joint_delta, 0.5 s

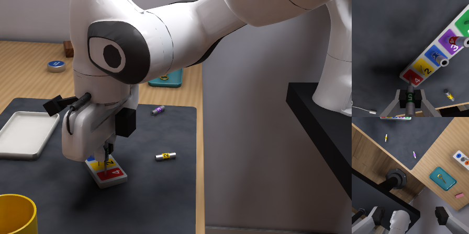R joints 49 -28 -35 138 -6 59 -192, 490 -250 306, 5 20 -98, 52 -84 -15, 80. L joints -15 48 46 95 -41 55 21, 683 93 65, 0 0 -100, -42 -91 0, 12. Camera 627 771 485, -8 -88 -46, -100 8 4

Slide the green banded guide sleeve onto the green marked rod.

L490496517498498515501488
